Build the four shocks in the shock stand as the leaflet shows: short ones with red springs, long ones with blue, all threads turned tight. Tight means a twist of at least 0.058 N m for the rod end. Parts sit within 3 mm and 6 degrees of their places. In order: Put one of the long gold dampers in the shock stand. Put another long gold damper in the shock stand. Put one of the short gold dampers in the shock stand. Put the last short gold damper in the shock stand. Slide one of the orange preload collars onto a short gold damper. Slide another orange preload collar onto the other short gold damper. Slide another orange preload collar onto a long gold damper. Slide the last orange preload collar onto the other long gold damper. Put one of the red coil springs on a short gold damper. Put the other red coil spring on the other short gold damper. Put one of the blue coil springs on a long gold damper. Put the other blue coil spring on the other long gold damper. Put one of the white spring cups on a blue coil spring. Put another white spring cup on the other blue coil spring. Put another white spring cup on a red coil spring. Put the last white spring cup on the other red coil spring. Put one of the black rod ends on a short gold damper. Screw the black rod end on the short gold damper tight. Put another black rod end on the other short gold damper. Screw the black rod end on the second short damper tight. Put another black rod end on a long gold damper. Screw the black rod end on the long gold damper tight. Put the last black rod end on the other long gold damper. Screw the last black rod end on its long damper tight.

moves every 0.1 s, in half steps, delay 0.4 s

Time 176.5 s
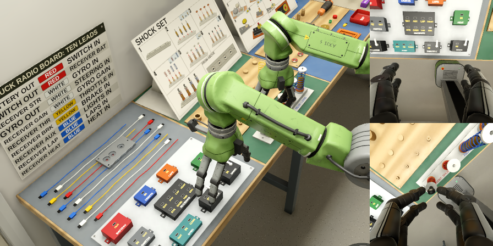C543 R549699473500600500594500534021t518481646i518519646m482518647r482482646e624649456 L508689405500600500561500579126t518574647i518426647m482426647r482574647e577649378

R508498516500378500500
R505500516500392500500
R503500512500412500500
R502498508500446500500
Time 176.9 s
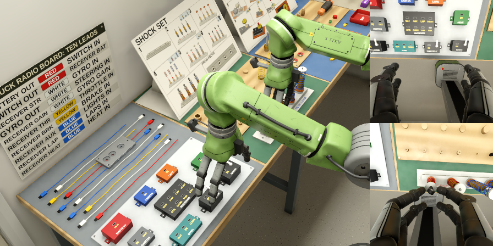C543 R552699476500600500535500594021t518481646i518519646m482518647r482482646e626646456 L508689405500600500561500579126t518574647i518426647m482426647r482574647e577649378

hold
hold
hold
Rt500505500i500496500m500495500r500504500
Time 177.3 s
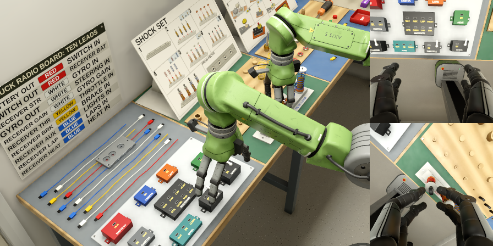C543 R552699478500600500474500596021t518481646i518519646m482518647r482482646e626643457 L508689405500600500561500579126t518574647i518426647m482426647r482574647e577649378

hold
Rt500505500i500496500m500495500r500504500
Rt500505500i500496500m500495500r500504500
Rt500505500i500496500m500495500r500504500
Rt500505500i500496500m500495500r500504500
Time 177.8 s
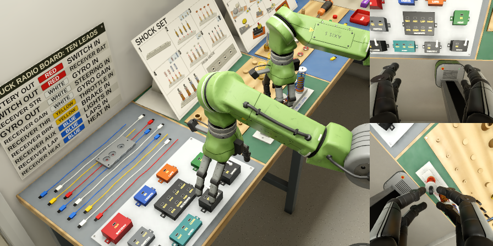C543 R552699478500600500472500596015t518485647i518516646m482515647r482484646e626643457 L508689405500600500561500579126t518574647i518426647m482426647r482574647e578649378

Rt500505500i500495500m500495500r500504500
R502498499500506500500t500499500i500501500m500495500r500504500
R504500495500534500500t500499500i500501500m500495500r500504501
R503500489500570500500r500504500
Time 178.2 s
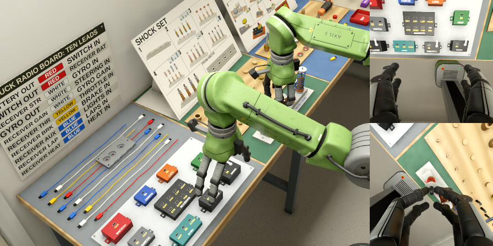C543 R552699478500600500472500596006t518490647i518512647m482510647r482489646e626643457 L508689405500600500561500579126t518574647i518426647m482426647r482574647e577649378

R501500486500598500500t500505498i500494498m500495497r500505498e500496496 Le498502501
R499498482500614500500t500513494i500481492m500483490r500516491
R497498483500622500500t500521489i500471484m500473482r500527483
R491498485501624502500t500522488i500469482m500470481r500529481
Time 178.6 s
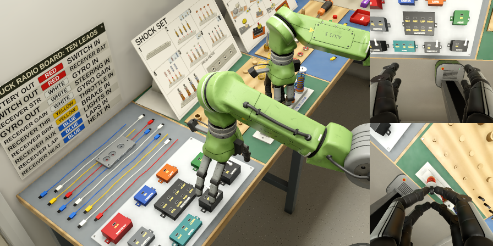C543 R552699477500600500496500600007t518490647i518513647m482506647r482492647e626644457 L508689405500600500561500579126t518574647i518426647m482426647r482574647e577649378

R487498487501624502500
R486498492500624500500m500471481
R485498495498622501500
R485498498498622501500
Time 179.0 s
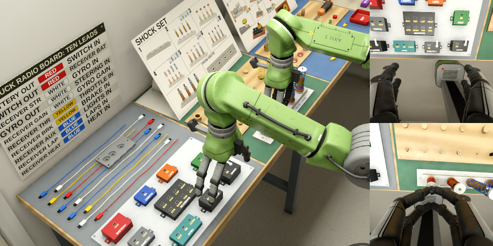C543 R551699474500600500571500570001t518493646i518510646m482504645r482494645e625646456 L508689405500600500561500579126t518574647i518426647m482426647r482574647e577649378

R485498502500622500500
R486498508500624500500
R487498510500624500500
R489498513500624500500
